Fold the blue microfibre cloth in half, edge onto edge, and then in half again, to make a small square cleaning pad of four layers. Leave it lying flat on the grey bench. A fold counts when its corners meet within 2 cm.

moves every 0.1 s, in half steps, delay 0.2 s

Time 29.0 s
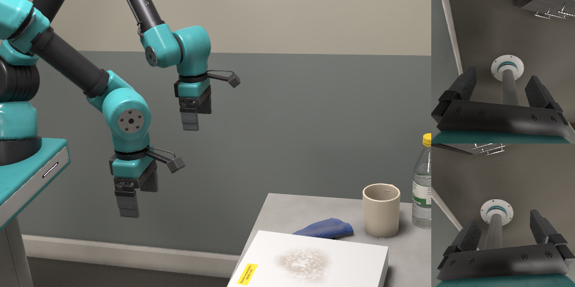C526 R448688567499600500470500405094 L478685660500600500470500405094

hold
L502500497500502500500
L509502492501508498492
L517506480501516496500
L527508468500526493494
L535510461502532491500
L536510459503532490494
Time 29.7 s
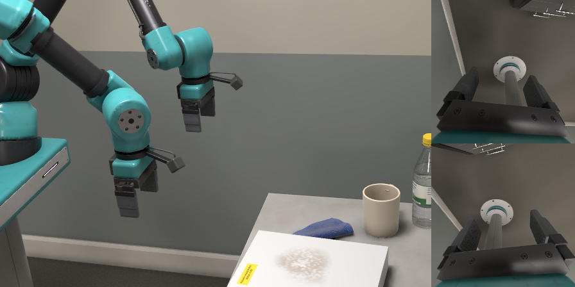C526 R449688567499600500470500405094 L482687655503600500458502409080

L536512459503534490500
L537512458500534490494
L539512459500534490500
L537512458503534490494
L537512458503534490500
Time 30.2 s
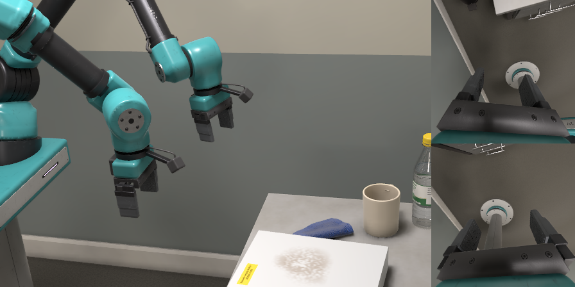C526 R449688567499600500470500405094 L492690644512599500432508427068

L536512459500534490494
L536512459500534490500
L538512456501536488494
L535514457503536490500
L536512459502534491494
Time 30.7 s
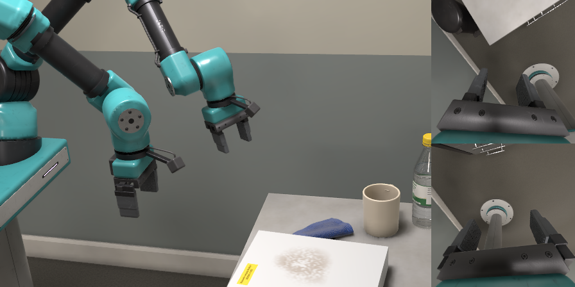C526 R449688567499600500470500405094 L502693632521598496413517453050

L537512458500534490500
L537514458501534488494
L534514458503534490500
L534514458502534491494
L537514458500534490500
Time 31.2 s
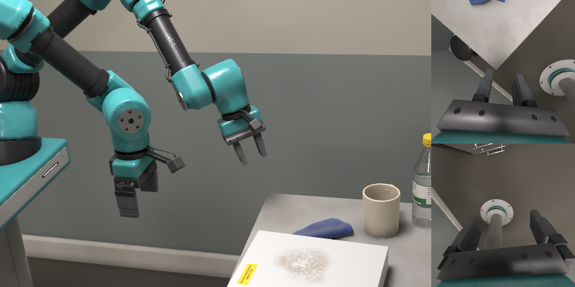C526 R449688567499600500470500405094 L512697621527596490405526485038

L537516458500534490494
L534516458503534490500
L534516458503534490494
L534516458500534490500
L534518458500534490494
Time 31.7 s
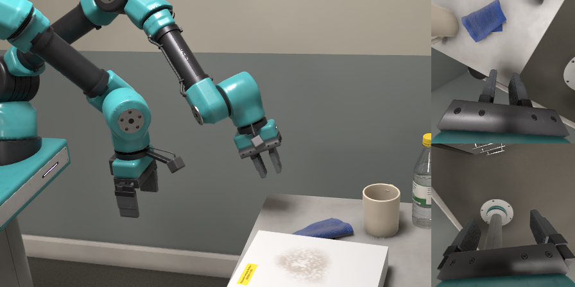C526 R448688567499600500470500405094 L522701609531593482408534517020

L533518460503534490500
L533520460503534490495
L534522458500534490500
L533522460500534490493
L532524461503534490500
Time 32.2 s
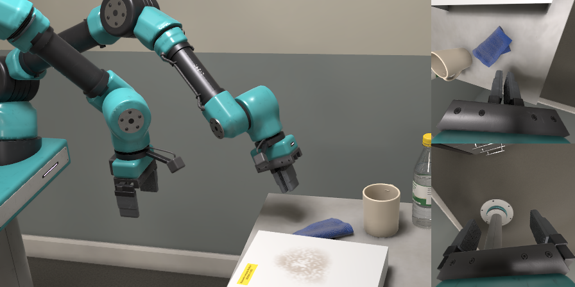C526 R448688567499600500470500405094 L531707598532591472421542546008

L531526463503534490500
L532532461502530491500
L533540460500524493500
L527542465501516496500
L518538476
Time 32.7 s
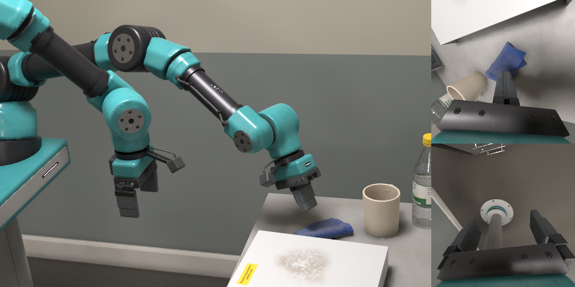C526 R448688567499600500470500405094 L540715587530589465442546567000

L510522487
L504510498
L502500501
L500500500
hold
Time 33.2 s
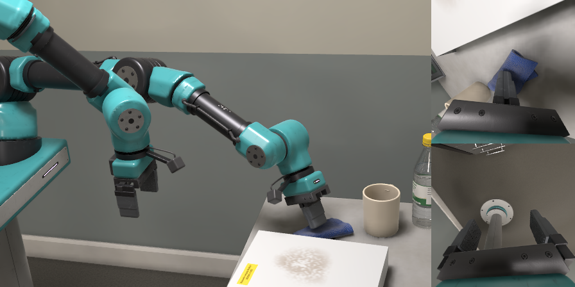C526 R449688567499600500470500405094 L543721584530588464444547568000

L500502500
L503506502
L504510505
L504510505
L505508504
L505510504
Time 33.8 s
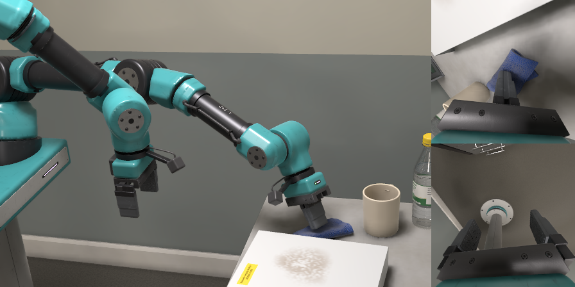C526 R448688567499600500470500405094 L543722584530588464444547568000

L505510504
L504510505
L503510502
L500510500
L500512500
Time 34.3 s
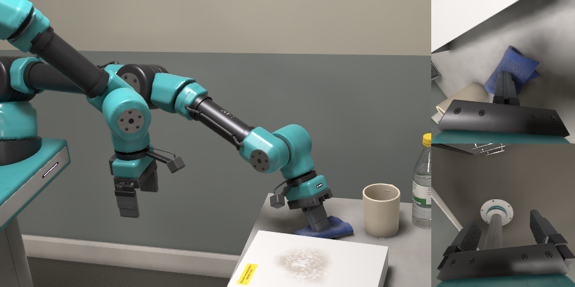C526 R448688567499600500470500405094 L544725586530588464444547568000

L500512500
L500514500
L500500500
hold
hold
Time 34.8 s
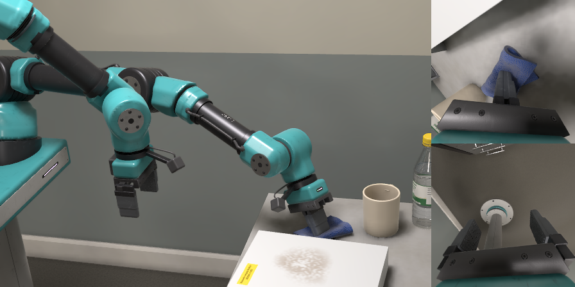C526 R448688567499600500470500405094 L545727585530588464444547568000

hold
hold
hold
L492500507503494502500
L484500515506488505500
L476500522508484509500
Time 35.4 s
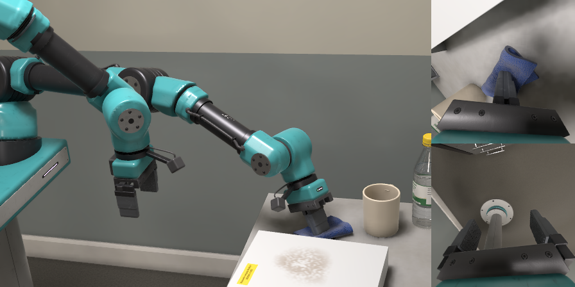C526 R449688567499600500470500405094 L544727586530589464443546568000

L472500527512480511500
L470502530513478512500
L467502530512476514500
L468502529511476516500
L471502528511478516500
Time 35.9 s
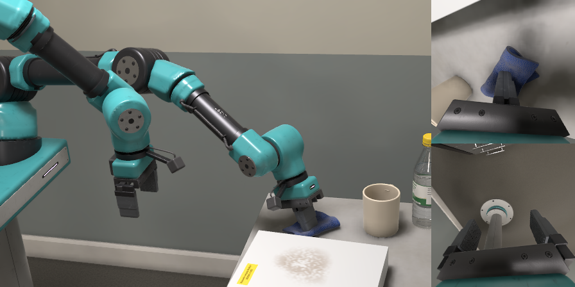C526 R448688567499600500470500405094 L537727592526594478428534560000

L476502525509482512500
L481500518507486510510
L487490510508494513508
L491480506509500514517
L487474508511504516500
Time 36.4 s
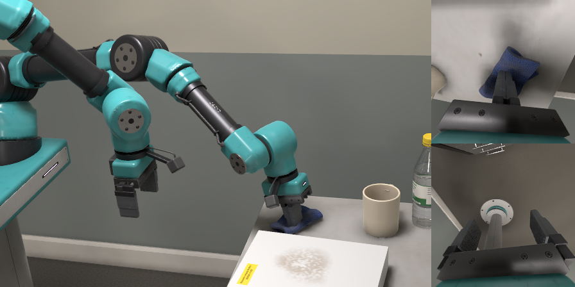C526 R449688567499600500470500405094 L530726599517598490415520549008

L480474513510504517525
L478480513508504513500
L482488511504502508500
L490494507
hold
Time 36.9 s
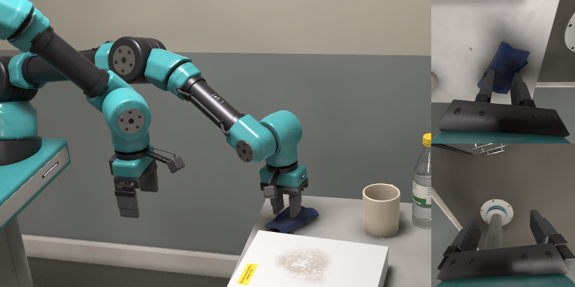C526 R448688567499600500470500405094 L526720601504600498415505552035

hold
hold
L496506502500504500500
L491512506500506500500
L488518509502508501500
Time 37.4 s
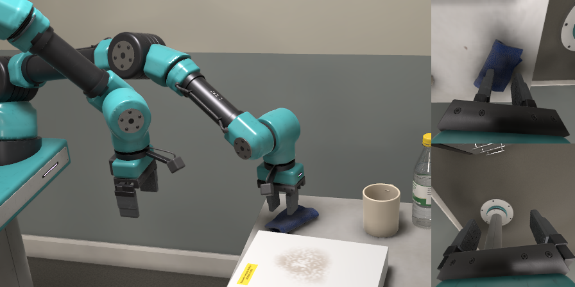C526 R448688567499600500470500405094 L525720602503600498416504553035

L488522509502510501500
L491522506
L496516502
L499510502
hold
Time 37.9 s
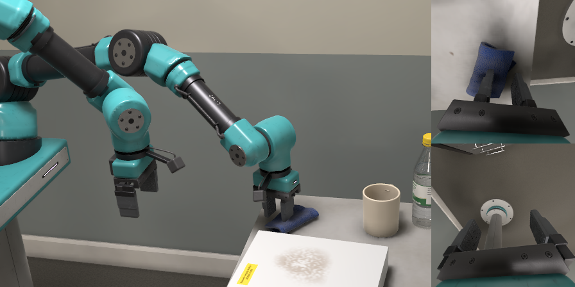C526 R448688567499600500470500405094 L522726604502600498419503558035

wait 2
L500502500
L500506500
L500510500
L501512498
L500514500
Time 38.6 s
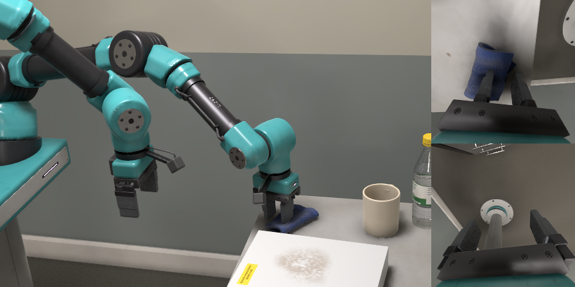C526 R448688567499600500470500405094 L522727604502600498419503558035

L500500500
hold
hold
hold
hold
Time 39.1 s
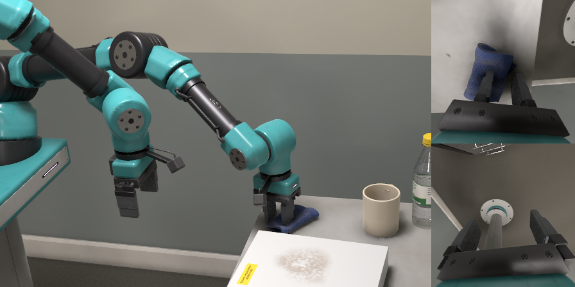C526 R449688567499600500470500405094 L522727604503600498419503558035

hold
L500498500500502500493
L501494498500502500487
L501496498500500500500
L501498498500500500491
L501500498
L501500498500500500493
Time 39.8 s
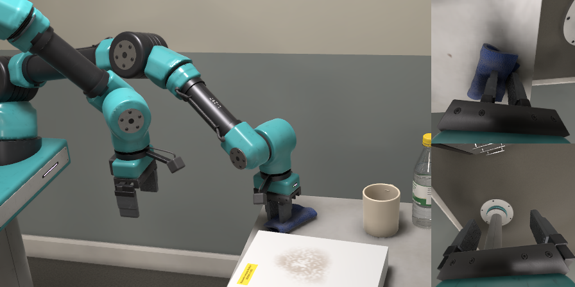C526 R448688567499600500470500405094 L522727604503600498419503558018

L503500500
L504500498500500500495
hold
L501500498
L501500498
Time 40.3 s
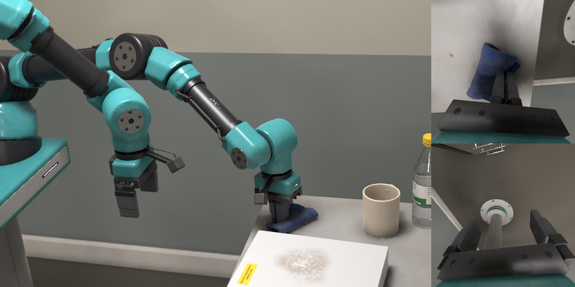C526 R448688567499600500470500405094 L523727603503600498419503559003

L502500497
hold
hold
hold
L499490502500496500500
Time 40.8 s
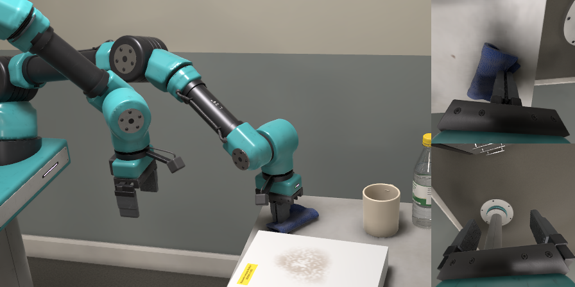C526 R448688567499600500470500405094 L523727603503600498419503559003

L495478504500492500500
L489460504500486500500
L484448505502482501500
L477438507502478501500
L468440509500476503500
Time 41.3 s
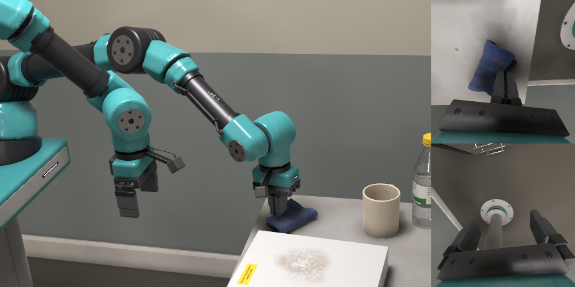C526 R448688567499600500470500405094 L521718604503600499414503550003

L464442511500474503500
L460446513500472503500
L458452513500474503500
L458456513500476503500
L467468510502482501500
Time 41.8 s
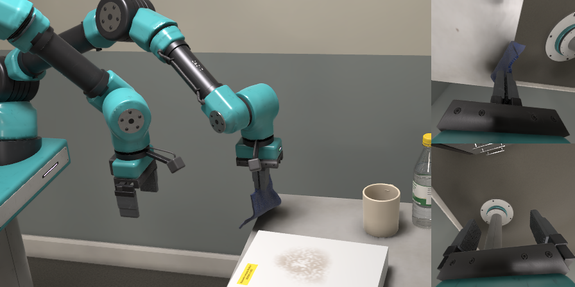C526 R449688567499600500470500405094 L511703607501600499404501528003

L480480507502488501500
hold
L497498500
hold
hold
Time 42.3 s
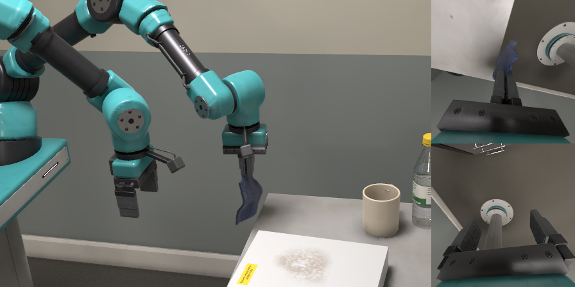C526 R448688567499600500470500405094 L506698608500600500402500518003

hold
hold
hold
hold
hold
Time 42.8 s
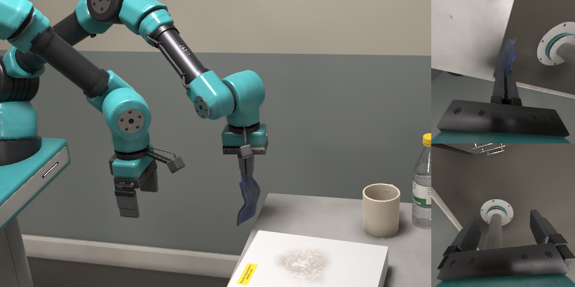C526 R448688567499600500470500405094 L506698608500600500402500518003

hold
hold
hold
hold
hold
